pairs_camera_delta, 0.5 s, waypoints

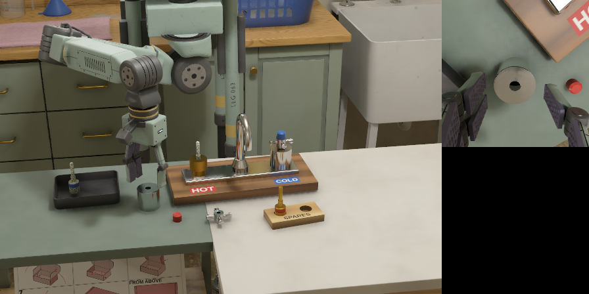R -164 65 1616, 1 90 43, 85 22 -48, 63. Camera 838, -2 -90 -44

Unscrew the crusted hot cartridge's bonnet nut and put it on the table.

position x=+34 y=-75 z=-8 rotation rx=+0.0 ry=+17.3 rz=+8.3
